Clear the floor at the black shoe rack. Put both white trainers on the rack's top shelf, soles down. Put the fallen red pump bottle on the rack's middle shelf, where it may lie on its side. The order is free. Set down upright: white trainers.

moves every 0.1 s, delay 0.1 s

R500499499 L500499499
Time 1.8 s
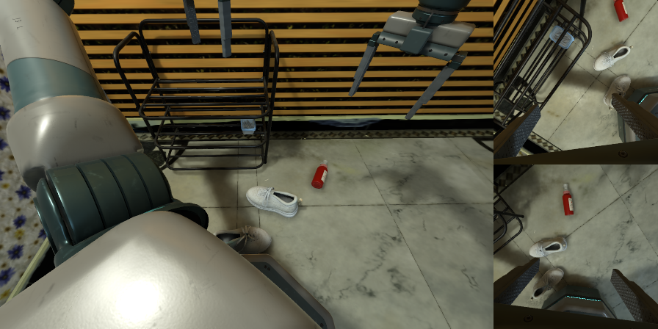C551 R584568356500600500571500430128e607513274 L475554404500600500572500430128e406513362

R500502499 L500502499
R500509499e499511502 L500509499e501510501
R500518499e499520501 L500517499e501518501
R500524499e499527501 L500524499e501525501
R500524499e498527501 L500524499e501525500
R500518499e498522501 L500517499e502520500
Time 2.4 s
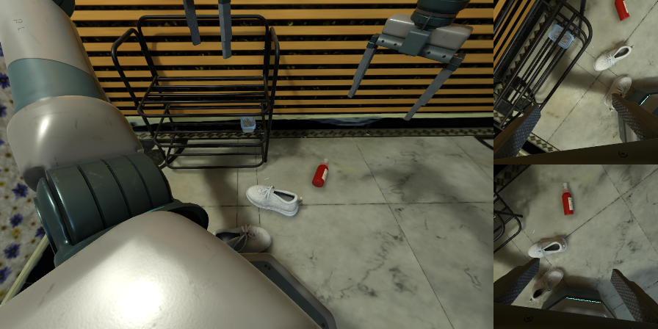C551 R584569356500600500571500430128e607515275 L475555404500600500572500430128e406514362

hold
L500502499
hold
hold
hold
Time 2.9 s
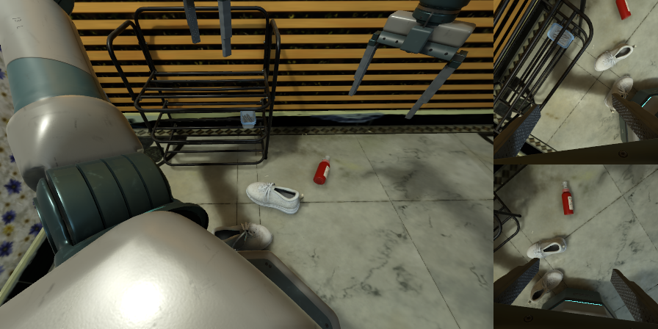C551 R584568356500600500571500430128e607513275 L475554404500600500572500430128e406513362

hold
L503512490499502501500e500512505
L505526480498504503500e499522508
R500499499 L508541470496507504500e499528510
L509550464495508505500
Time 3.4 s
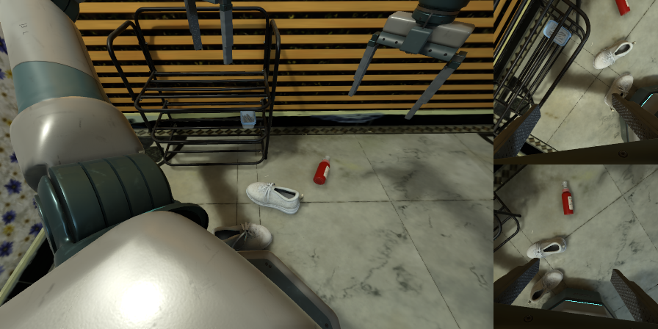C551 R584568356500600500571500430128e607513275 L476561399497600498569500427128e406518364

L510554461495509506500
L510557460495509506500
L511557459495509506500
L510557459494509506500
L510557459494509506500e513513511
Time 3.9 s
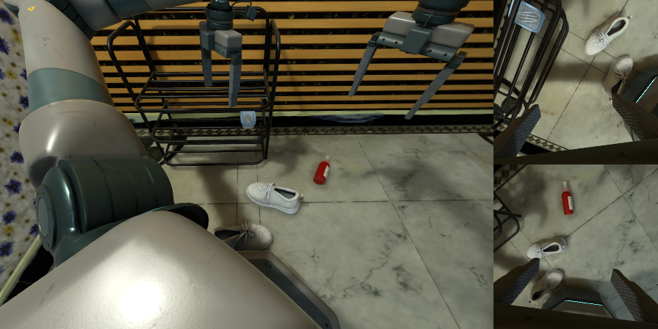C551 R584569356500600500571500430128e607513275 L481585383487599492559501419128e407525367

L510557459495509506500e519516514
L511557460495509506500
L510556460496509506500e528516517
L510556460496509506500e533517518
L510557460496509506500e538516519
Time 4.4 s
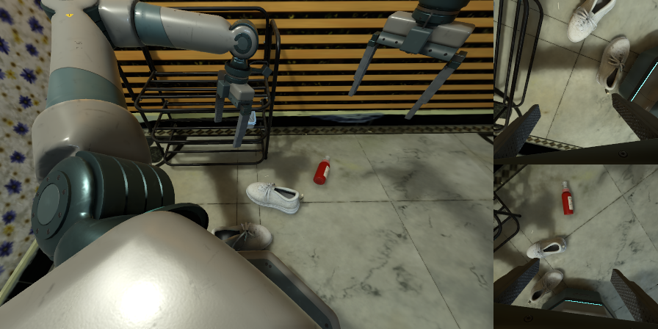C551 R584568356500600500571500430128e607513275 L485609367476596488547501412128e417531374

L511557460496509506500e543518519
L511557460496509506500e548523519
L510557460496509507500
L510556461497509507500
L510556461497509507500
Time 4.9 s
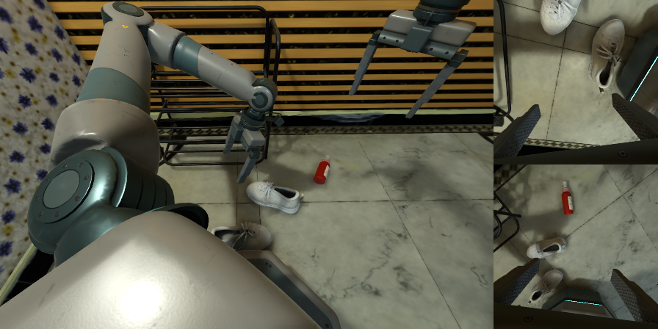C551 R584568356500600500571500430128e606513275 L489633350464592487535501406128e438539382

L511556461497509506500
L511557461497509506500
L510556462498509507500
L510556462498509507500e564552496
L511556462498509507500e558559491
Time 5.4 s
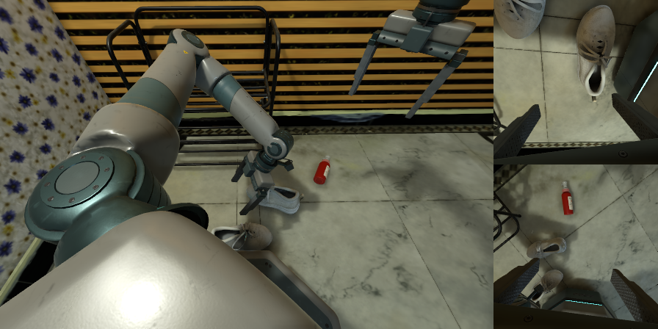C551 R584568356500600500571500430128e606513275 L493657335452587490522501403128e466555384

L510555463498509507500
L510552465499508506500
L508542471499507505500
L506531478500505503500
L503518487500503502500
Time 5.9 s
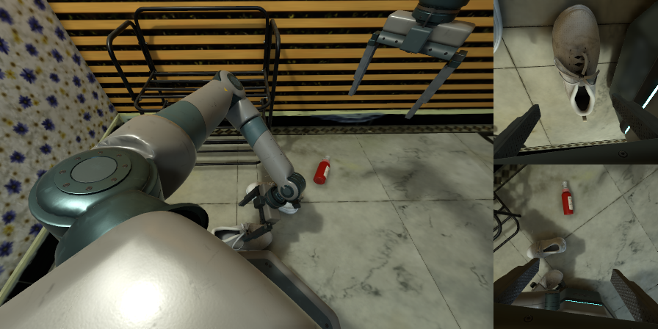C551 R583568356500600500571500430128e606513275 L497678321443582494511500401128e486577378

hold
hold
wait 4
L501498500
hold
hold
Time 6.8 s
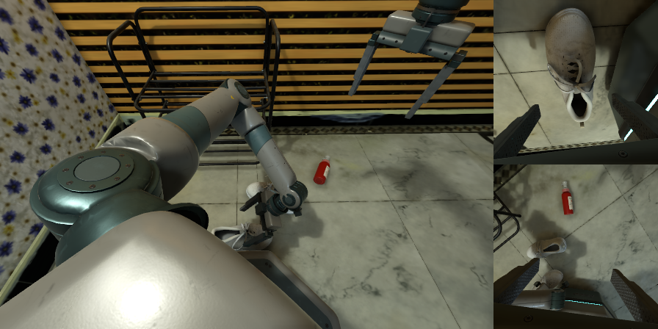C551 R583568356500600500571500430128e606513275 L497680320443582494510500401128e488579377

L500498500
hold
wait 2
L494512500
L488526500
L482542500e485532493
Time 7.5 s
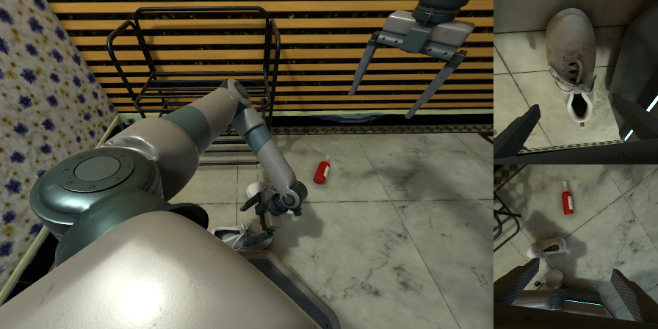C551 R583568356500600500571500430128e606513275 L496683320443582494510500401128e487581376

L480550499e479540490
L479553499
L481550499
L485543499
L488536499
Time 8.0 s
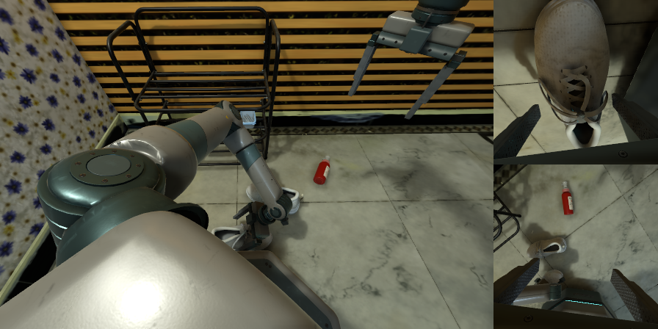C551 R583568356500600500571500430128e606513275 L488704320442581494510500401128e481596372

L491529499
L493523499500500499460
L496512499500500499460
L498503500500500499460
L498501503501500499490
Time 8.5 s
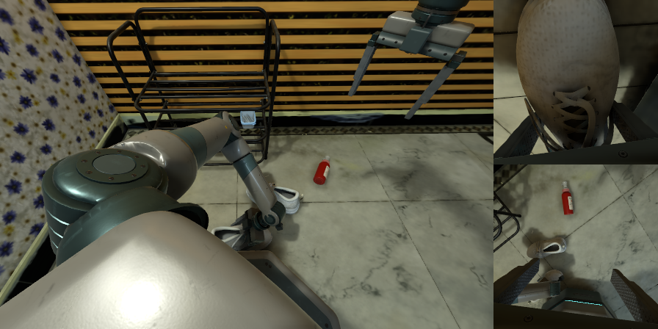C551 R583568356500600500571500430128e606513275 L486712319443582493511499401095e480601369

L498501502501500500490
L498501502501500500490
L498501501501500500490
L498500501501500500490
L498500501501500500490
L498500501501500500490
hold
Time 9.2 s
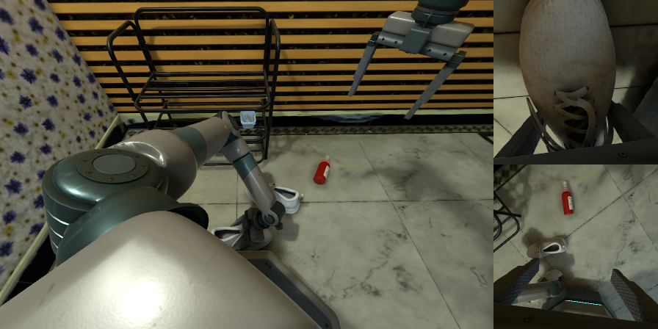C551 R583568356500600500571500430128e606513275 L486712319443582494511500401092e480601369

hold
L498484501500501500500
L499467502e498480511
L501447504500503500500e497467517
L502435509500505500500e498459519
L502431518500510501500
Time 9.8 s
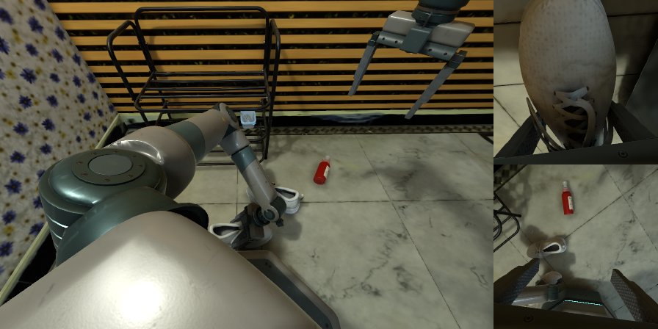C551 R583568356500600500571500430128e606513275 L486698321444582496508500400092e478592374

L502432527500514501500
L503434534500518501500
L504435537500519501500
L504435538501520501500e496448513
L505435538501520501500e495447511
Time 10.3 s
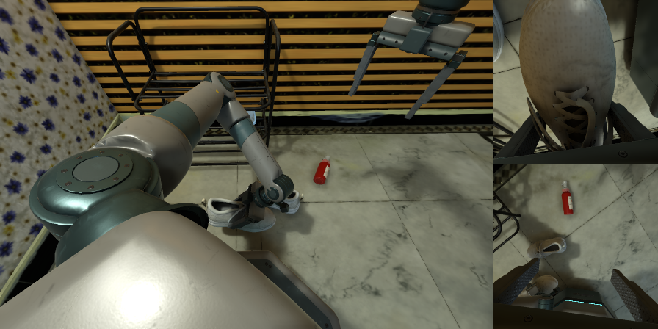C551 R584568356500600500571500430128e606513275 L487671334444582509484500401092e476571381

L505436538501521501500e492448509
L505436538500520501500e487447507
L505436537500520501500e483447506
L505435537501520501500e479446504
L506435537501520500500e476450500
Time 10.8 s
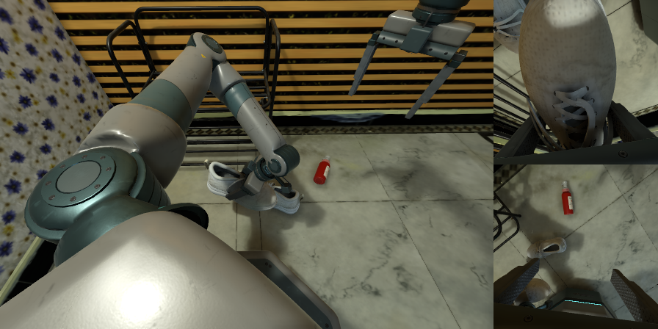C551 R583568356500600500571500430128e606513275 L489645350449582525455500411092e470549384

L506435537501520500500e472450498
L506436537501520500500
L506435537501521501500
L506436537501520501500
L507436537501520501500
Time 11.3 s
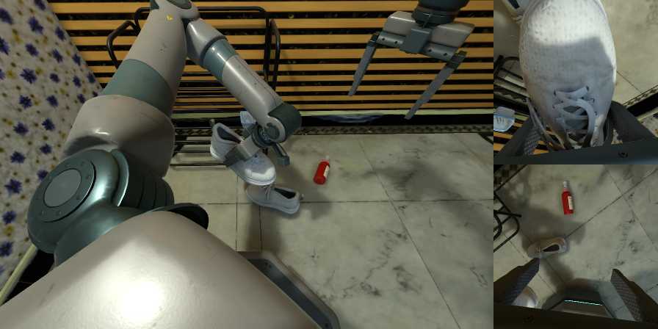C551 R584568356500600500571500430128e606513275 L492619366459582539431500428092e455529383

L506437536501519500500
L506441533501519500500e460473487
L505451527501515500500e467479489
L504463520501512501500e477486492
L502477512e487493496
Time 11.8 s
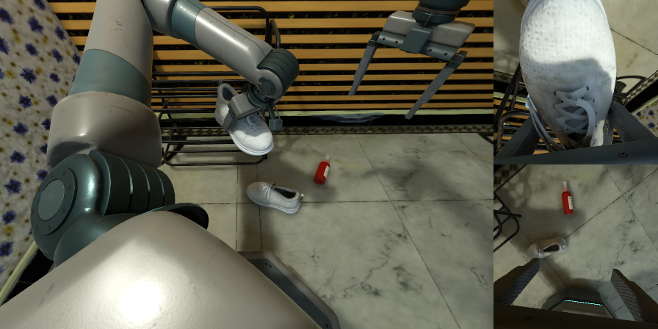C551 R584568356500600500571500430128e607513275 L494596379470582549415500447092e440518378

L501488505e496496498
L500495501500501500500
hold
L500498499
hold
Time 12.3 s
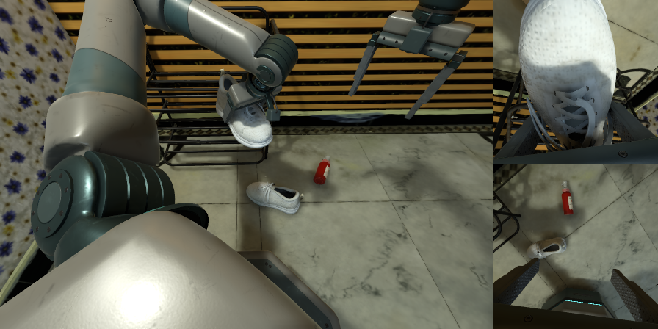C551 R584568356500600500571500430128e607513275 L494594380471582549414500449092e438517377

L501499508500502500500
L502500524500506500500
L503502543500510500500
L504503559501514500500
L504503568501517500500
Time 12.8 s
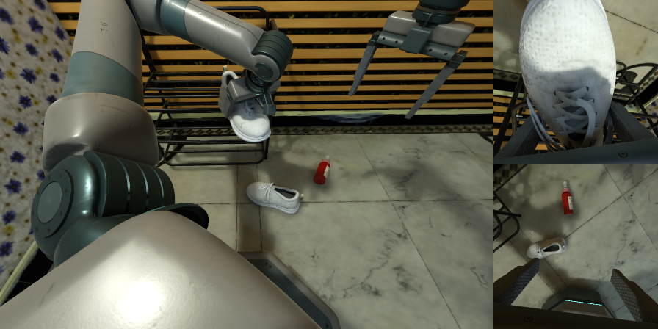C551 R584568356500600500571500430128e607513275 L496595392476582551409499458092e432521377

L503503573501518500500e470515494
L503503574501517500500e475519496
L503502574502515500500e481521498
L502502574502513499500e487519499
L501503574502512499500
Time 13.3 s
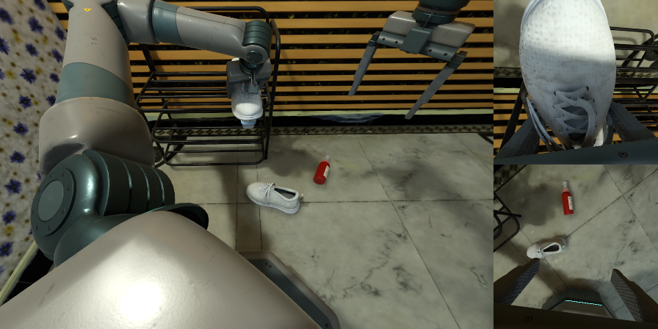C551 R584568356500600500571500430128e607513275 L497598422488582555402499480092e422529375

L501502573501511499500
L501502571501509500500
L500503566501508500500
L500506559502506500500
L500510549502505500500
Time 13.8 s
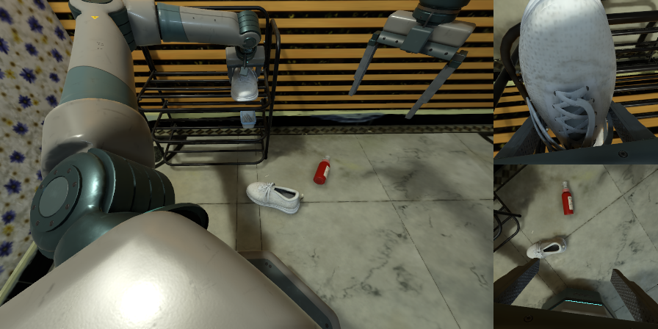C551 R584568356500600500571500430128e607513274 L497600451495583556400500492092e424532377

L501514537
L501515526501502499500e513504505
L501514517
L501509510
hold
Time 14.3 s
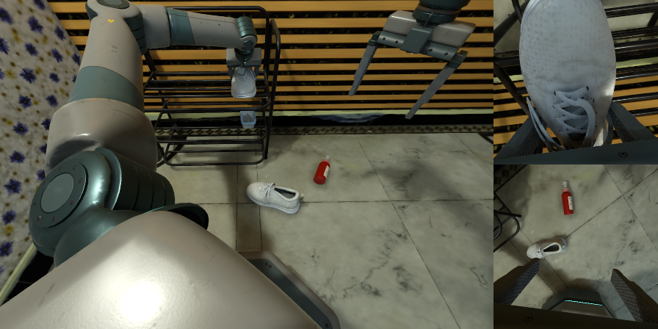C551 R584568356500600500571500430128e607513274 L497607463498582557400500495092e429534379

hold
hold
L500500500500500500536
L500499500
hold
hold
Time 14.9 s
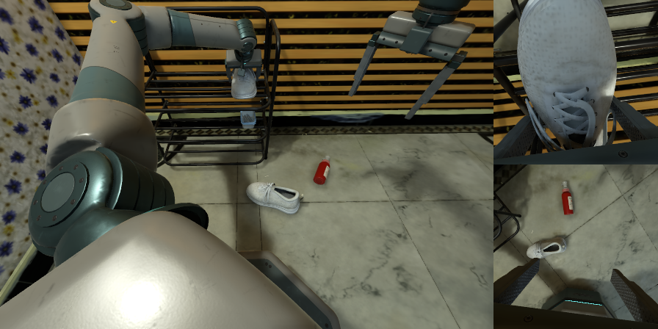C551 R584568356500600500571500430128e607513275 L497608463498582557400500495128e430534379

hold
hold
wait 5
L499498498
hold
hold
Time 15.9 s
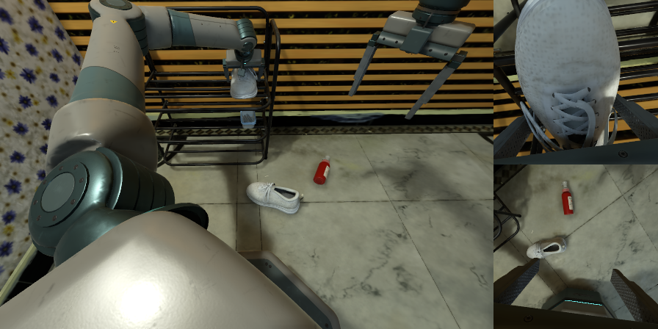C551 R584568356500600500571500430128e607513275 L497607463498582557400500495128e429534379

L500498499
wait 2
L501487489
L501475477
L502465461
L502463450
